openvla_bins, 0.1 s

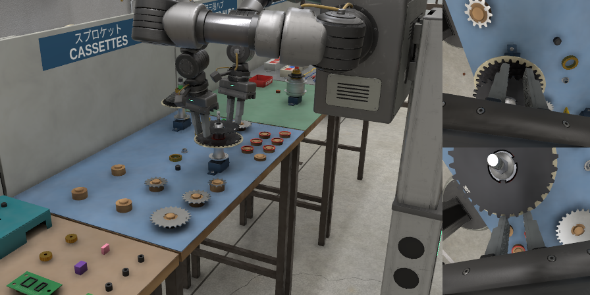R 39 -86 1543, -9 96 27, -75 -25 62, 22. L -54 -47 1445, 11 87 48, -75 -25 62, 22. Base. Camera 648, 0 -93 -38

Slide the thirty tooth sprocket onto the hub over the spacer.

128 133 130 128 128 128 51 128 132 130 128 128 128 51 128 128 128
